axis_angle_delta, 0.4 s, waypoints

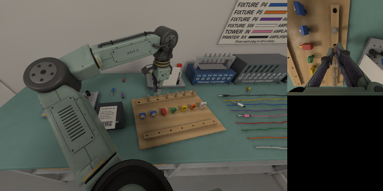R 609 -193 92, 0 0 -100, 100 -4 0, 9. Base. Camera 236 -20 452, 69 -18 -70, -25 -97 0

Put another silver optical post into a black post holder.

position: 0.7 7.6 4.9; rotation: 0.02 0.36 -0.93 0.8; gripper: 0.0
base: 0.0 0.0 0.0
